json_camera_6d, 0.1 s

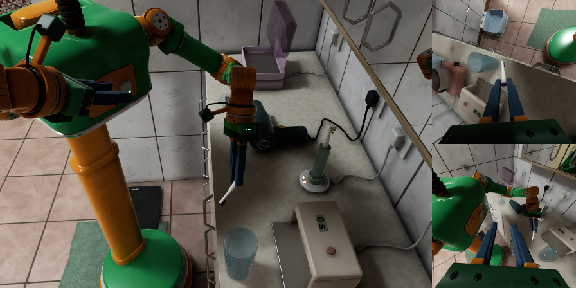R -170 -87 581, 36 -12 92, 86 44 -28, 30. L 47 80 800, -4 96 27, -44 -26 86, 13. Camera 779, -1 -71 -71
{"right": {"position": [-0.170, -0.087, 0.581], "rotation": [0.370, -0.891, -0.263, 0.856, 0.437, -0.275], "gripper": 0.030}, "left": {"position": [0.047, 0.080, 0.800], "rotation": [-0.898, 0.080, -0.432, -0.437, -0.259, 0.861], "gripper": 0.013}}

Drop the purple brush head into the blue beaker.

{"right": {"position": [-0.170, -0.087, 0.581], "rotation": [0.370, -0.891, -0.263, 0.857, 0.437, -0.275], "gripper": 0.030}, "left": {"position": [0.047, 0.084, 0.776], "rotation": [-0.954, 0.069, -0.293, -0.300, -0.297, 0.906], "gripper": 0.000}}
